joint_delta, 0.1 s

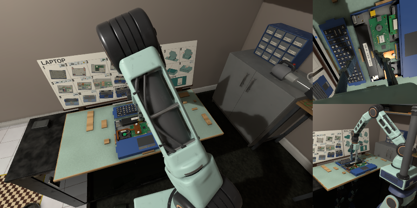R joints -27 40 -23 100 21 44 81, 531 93 69, 0 0 -100, -100 -6 0, 68. Torso joints 409. Base. Camera -3 117 686, 68 -16 -72, -23 -97 0

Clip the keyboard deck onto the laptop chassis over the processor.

R514541500407498553511526
